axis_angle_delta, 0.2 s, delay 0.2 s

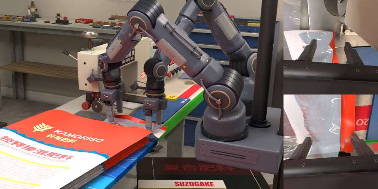R 335 97 13, 0 0 -100, 0 -100 0, 91. L 499 86 37, 0 -21 -98, -2 -98 21, 63. Base. Camera -225 1556 586, 37 -89 -28, -92 -39 2

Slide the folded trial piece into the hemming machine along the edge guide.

right position: 0.0 -0.2 -0.3; rotation: 0.27 0.96 0.09 0.1; gripper: 9.7
left position: 0.0 0.0 -0.2; rotation: -0.95 0.33 0.00 0.4; gripper: 6.3
base: 0.0 0.0 0.0
